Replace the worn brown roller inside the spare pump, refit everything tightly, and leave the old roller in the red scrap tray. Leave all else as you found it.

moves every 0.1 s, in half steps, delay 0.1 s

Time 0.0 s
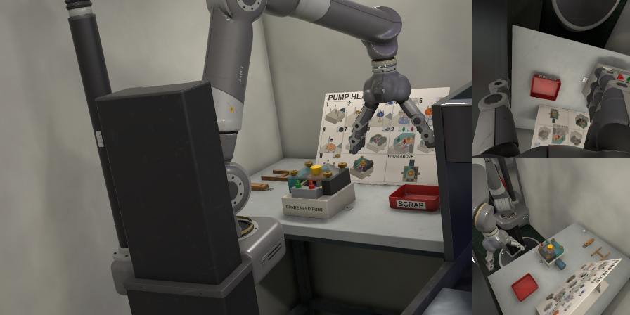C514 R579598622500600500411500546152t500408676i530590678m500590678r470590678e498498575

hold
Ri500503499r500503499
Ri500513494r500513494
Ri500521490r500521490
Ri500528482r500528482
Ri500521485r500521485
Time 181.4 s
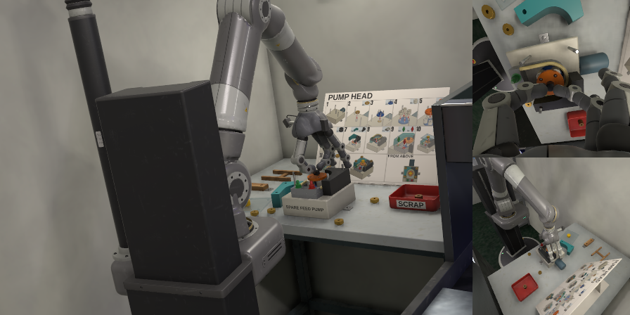C514 R535624672500600500579500561009t500481658i530596676m500514660r470595676e501504594

hold
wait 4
R500506500t500510494i500502499m500485492r500502499
R500512500t500515491m500478487
R500516500i500501500m500477486r500501499
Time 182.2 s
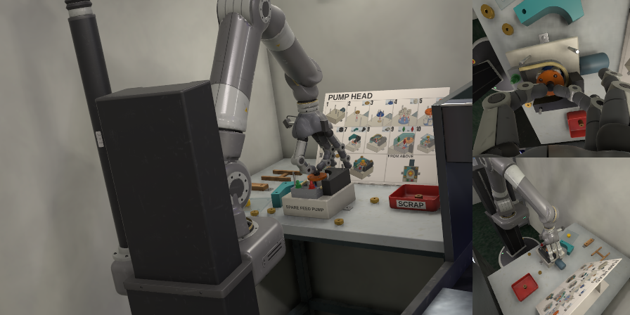C514 R535624672500600500579500561009t500481658i530596675m500514660r470596676e501504595

R500522500i500499501r500499500
R500526500i500498501
R500530500t500515492
hold
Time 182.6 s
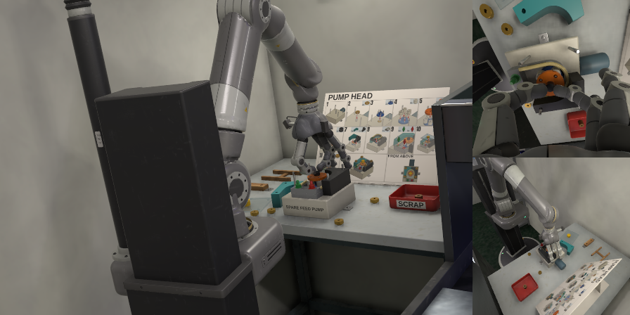C514 R535624672500600501579499561010t500481657i530596676m500514659r470595676e501504595

hold
R500518502
R498510501
R498502500
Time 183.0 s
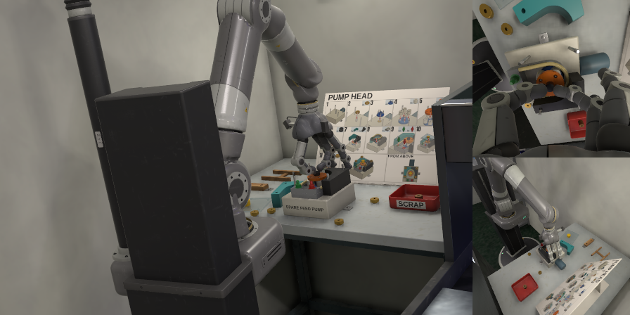C514 R535624672500600500579500561009t500481657i530595676m500514659r470595676e501504595

R498496500
R500496502
Ri500499500m500476484r500499500
hold
hold
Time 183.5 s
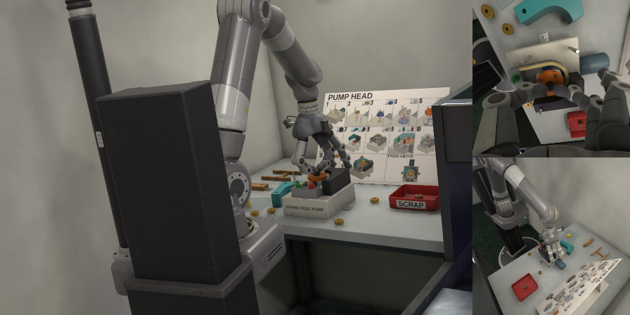C514 R535624672500600500579500561009t500481659i530594676m500513661r470594676e501504595

Rt500508496m500487493
Rt500499500i500501500m500499500r500501500
Rt500498500m500501500
Rt500497500m500503500
Rt500496500m500505500
Rt500492500i500508496m500510500r500508496
R500500498t500494500i500518490m500509500r500517491
